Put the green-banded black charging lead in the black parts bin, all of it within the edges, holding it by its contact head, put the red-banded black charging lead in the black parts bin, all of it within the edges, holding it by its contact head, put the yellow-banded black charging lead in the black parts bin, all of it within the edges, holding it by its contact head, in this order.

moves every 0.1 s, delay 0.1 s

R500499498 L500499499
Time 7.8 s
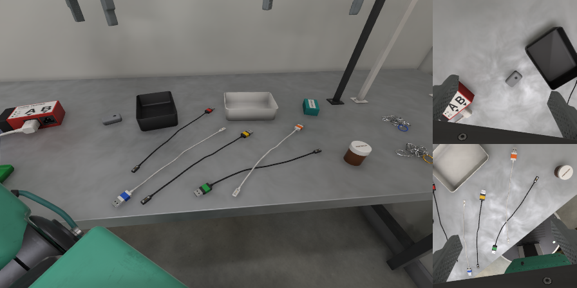C541 R534509335500600499587500451110e570474251 L430518379499600500588501452110e390488299 E529540

hold
R500500499 L501499498
L501499498
Re501496501 Le499497501
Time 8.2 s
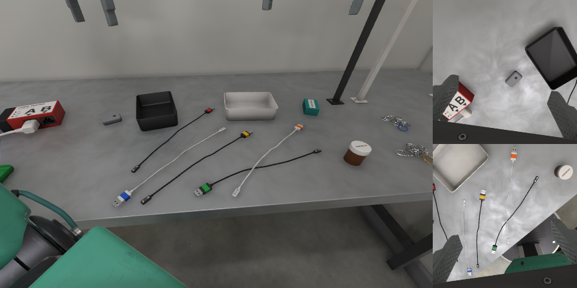C541 R534509335500600499587499451110e570474251 L430518379499600500588500452110e390488299 E529540

hold
R501499498e502493501 Le497496502
Re503493501 Le497496502
Re503491501 Le497494502
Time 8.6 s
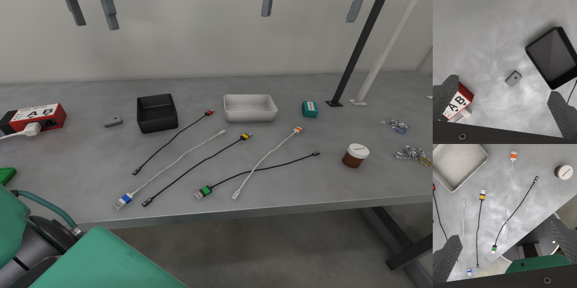C541 R534512335500600499587499451110e570475251 L430521379499600500588500452110e389490299 E529540

Re502492501 Le497494502
Re502490501 Le496493502
Re503489502 Le496493502
Re503489502 Le496492502
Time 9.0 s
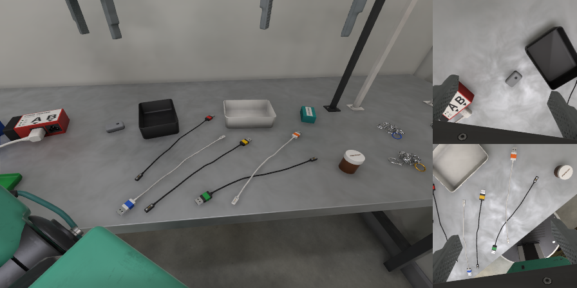C541 R534517335500600499587499451110e571475250 L430525379499600500588501452110e388491300 E529540

Re503488502 Le496491502
R500500499e503486502 Le495490502
Re503486502 Le495490502
Re503485502 L500500498e495490503
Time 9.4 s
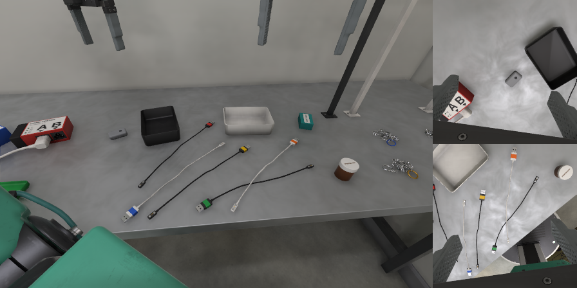C541 R534523335500600499587499452110e573476250 L430532379499600500587501452110e385493300 E529540

Re503484503 Le495489503
Re503484503 Le495488503
Re503483503 Le495488503
Re503483504 Le495488504
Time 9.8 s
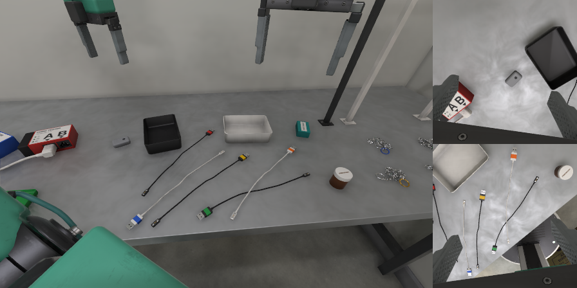C541 R534531335500600499587499451110e574476251 L430540379499600500588501452110e383496300 E529540

Re503482504 Le495487504
Re503482505 Le495487504
Re503483505 Le495487504
Re502483505 Le496487504
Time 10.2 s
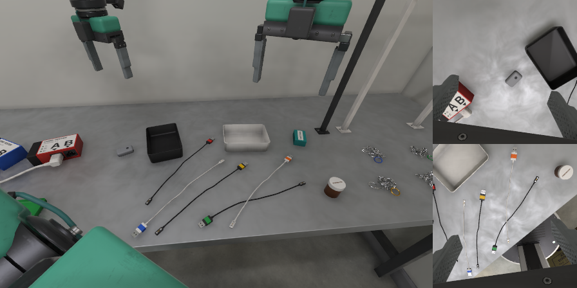C541 R534540335500600499588499452110e576477252 L430549379499600500588501452110e380499301 E529540

R501499499e502483506 L501499498e496487504
Re502483506 Le496487505
Re501483506 Le496487505
Re501484507 Le497487505
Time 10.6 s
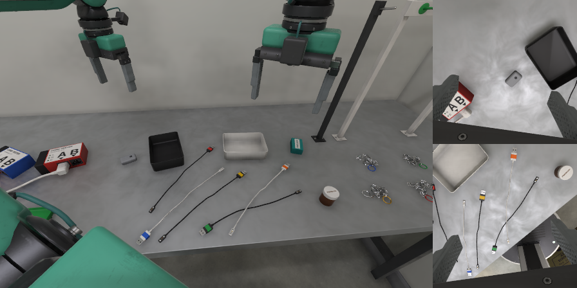C541 R534549335500600499587499452110e577478253 L430558379499600500588501452110e378503302 E529540

Re501484507 Le497487505
Re501484507 Le497487505
Re500484507 Le497487505
Re500484508 Le498487506
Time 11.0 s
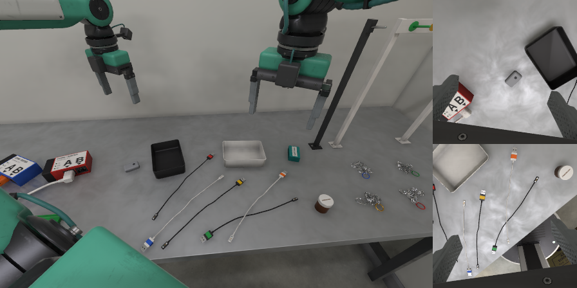C541 R534558335500600499588499452110e578480255 L430567379499600500588501452110e377506304 E529540

Re500485508 Le498486506
Re500485508 Le498487506
Re500485508 Le498487506
Re499485509 Le498486506
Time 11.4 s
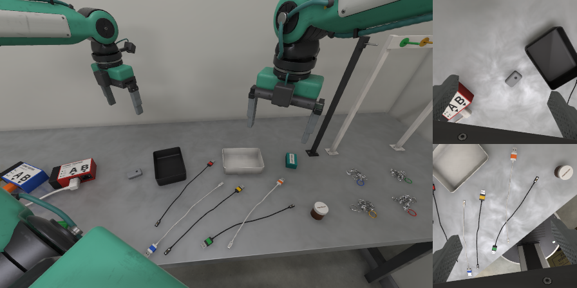C541 R534567335500600499588499452110e578482258 L430576379499600500588501452110e375509305 E529540

Re499485509 L501498498e499486506
Re499486509 Le499487507
Re498486509 Le499487507
Re498486509 Le499487507
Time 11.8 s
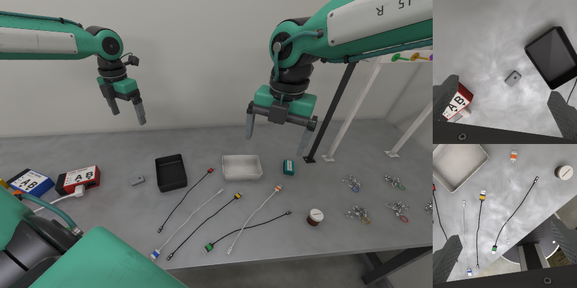C541 R534576335500600499587499452110e578484261 L430585379499600500587501452110e374512307 E529540

R501499499e499487510 Le499487507
Re499487510 Le499487507
Re498487510 Le500487507
Re497487510 Le500488507
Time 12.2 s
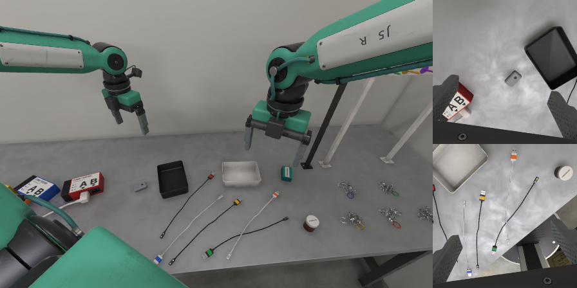C541 R535585335500600499588499452110e577486264 L430594379499600500588501452110e374515309 E529540

Re497488510 Le500488507
R500498499e498488510 Le500488507
Re498488510 Le500488507
Re497488510 L500498498e500487508
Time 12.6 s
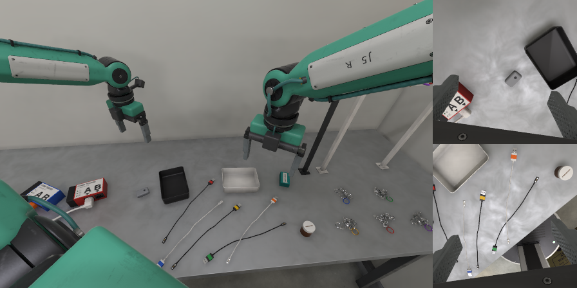C541 R534594335500600499588499452110e577489267 L430603379499600500587501452110e374518312 E529540

Re497490509 Le501489507
Re497492508 Le501492506
Re498494507 Le500494506
Re498494507 Le501494506
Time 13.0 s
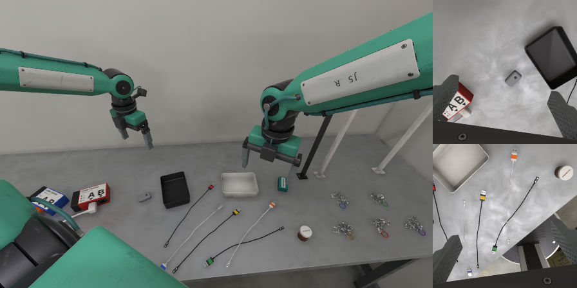C541 R534601335500600499588499452110e575492270 L430610379499600500587501452110e374520314 E529540

Re498495507 Le501494506
Re498496506 Le501495505
Re499497505 Le501496505
Re499497505 Le501496504
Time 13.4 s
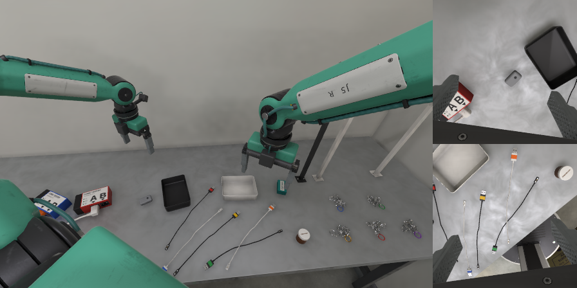C541 R534606335500600499588499452110e575493273 L430615379499600500587501452110e374522315 E529540

hold
R501498499e499498504 Le501498503
Re499499504 L500498498
hold
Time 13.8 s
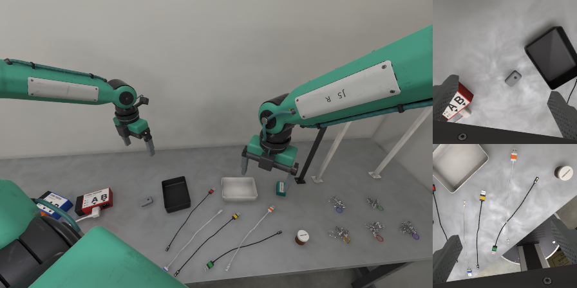C541 R535609335500600499588499452110e574495274 L430617379499600500587501451110e374523316 E529540

R500499498
hold
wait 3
Re499500504 Le501499504
R501500499e498498506 L501499498e501497505
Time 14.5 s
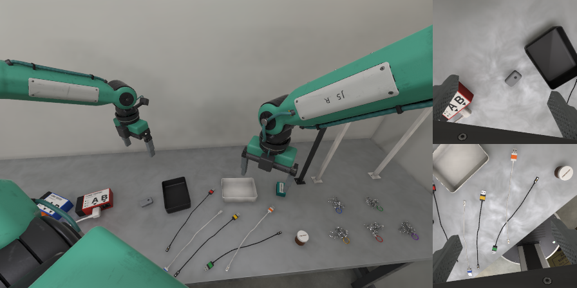C541 R534609335500600499588499452110e574494274 L430618379499600500587501451110e374523316 E529540

Re498497507 Le501496506
Re498496508 Le501495506
Re497494509 Le501493507
R500500498e496494509 L500499498e502492508
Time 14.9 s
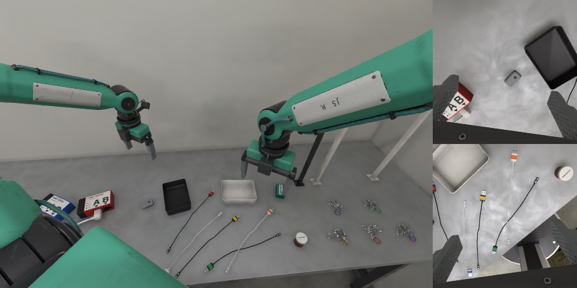C541 R535613335500600499588500452110e574496276 L430622379499600500587501451110e374525318 E529540

Re496493510 Le502491508
Re497493510 Le502491509
Re496493511 Le503490509
Re496493510 Le503489509
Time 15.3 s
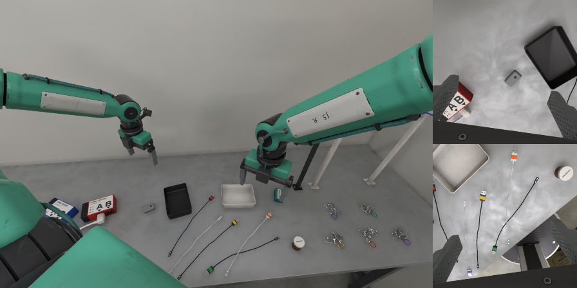C541 R534621335500600499588499452110e572500279 L430630379499600500587500451110e375529321 E529540

Re496493510 L499498498e504489509
Re496493510 Le504489509
Re496493510 Le505489510
Re496494510 Le505488510
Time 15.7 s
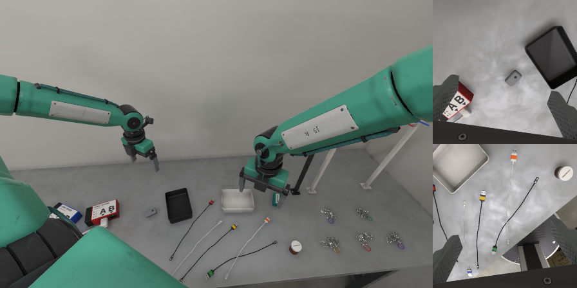C541 R534630335500600499588499452110e571505283 L430639379499600500587501451110e376532324 E529540

R501498499e496495509 Le506489509
Re497496508 Le505490508
Re497497506 Le505492507
Re498498505 L500497498e504494506
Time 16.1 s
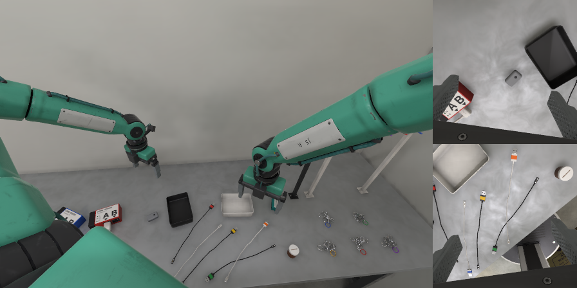C541 R534638335500600499588499452110e569510286 L430647379499600500587500451110e378535327 E529540

Le504495505
hold
hold
hold
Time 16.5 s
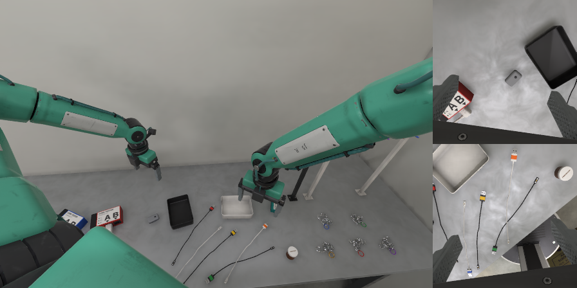C541 R535642335500600499588499452110e568512288 L430651379499600500587500451110e379536329 E529540

hold
hold
E500510
E500531
E500553
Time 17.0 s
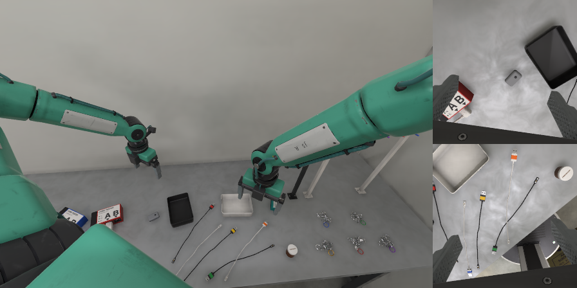C542 R534641335500600499588499452110e568512288 L430650379499600500587500451110e379536329 E529541

E500559
E500545
hold
hold
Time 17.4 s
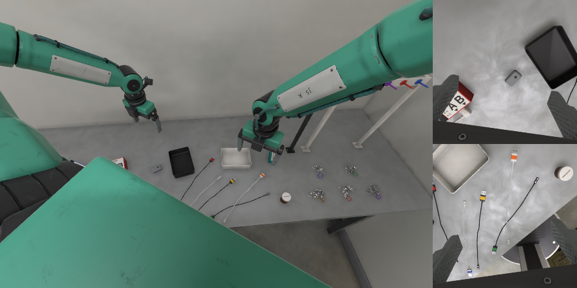C554 R534637337500600499588499452110e568507290 L430645381499600500587500451110e379531331 E529554

hold
hold
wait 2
R511499490e515501499
R523499481501501500500e532499495
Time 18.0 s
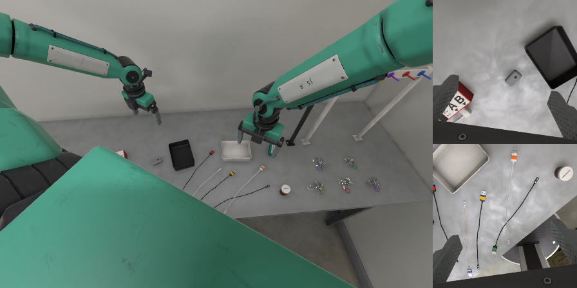C555 R534636338500600499588499452110e568507291 L430645382499600500587500451110e379531332 E529555

R535499473e546499490
R542499467e554501486
R546499464e560503481
R545500464e561507477
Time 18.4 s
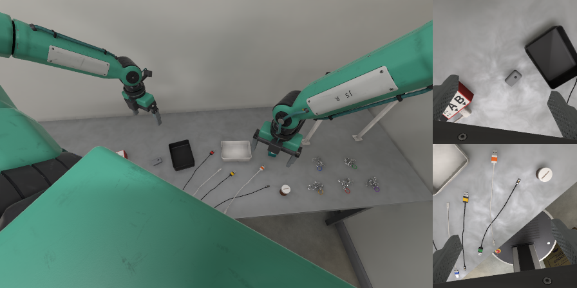C555 R548637328500600500587500451110e586506286 L430645382499600500587500451110e379531332 E529555

R545500464e564511471
R545499465e564516466
R545500465e565520460
R545500464e564525453
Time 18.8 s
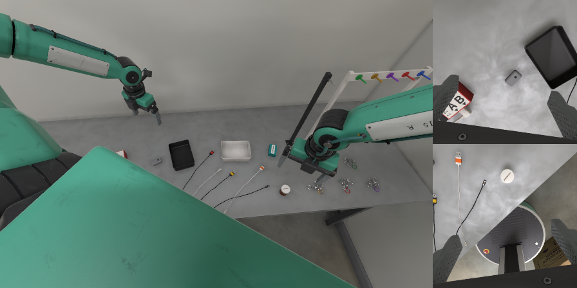C555 R567636313500600500587500451110e613509273 L430645382499600500587500451110e378531332 E529555

R545500464e561529446
R545500464e557533439
R545500465e550536434
R544500465e542537431
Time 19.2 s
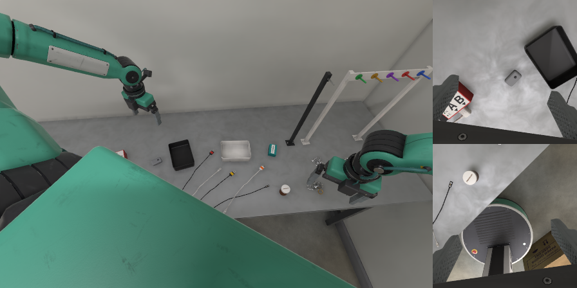C555 R586636298500600500587500451110e640521249 L430645382499600500587500451110e378531332 E529555

R541500468500500500500e531535434
R535500472e521531441
R526500479e513525455
R518499485e507519469
